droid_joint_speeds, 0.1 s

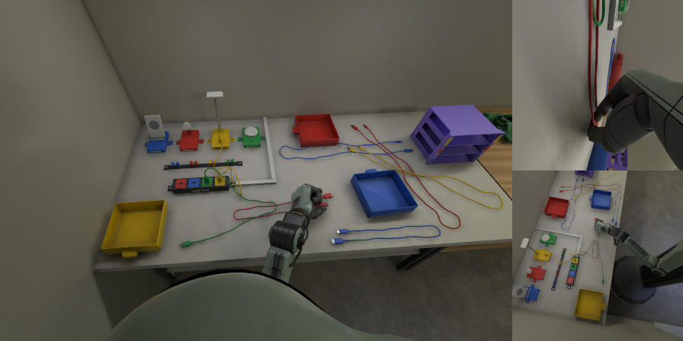R joints 35 -12 124 -18 -48 -48, 434 -352 14, -1 -84 -55, 100 -5 6, 0, tips 19 43 147, 21 71 149, 8 53 80, -14 49 71. Torso joints 547. Base. Head -17 51. Camera 102 -22 721, 60 -18 -78, -29 -96 0

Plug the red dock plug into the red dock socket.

[0.01, 0.02, 0.07, 0.03, -0.07, -0.04, 1.00, 0.000, 0.000, 0.000, 0.000, 0.000, 0.000, 0.001, 0.006, -0.015, 0.000, 0.000, 0.000, 0.000, 0.000, 0.000, 0.00, 0.00, 0.00]
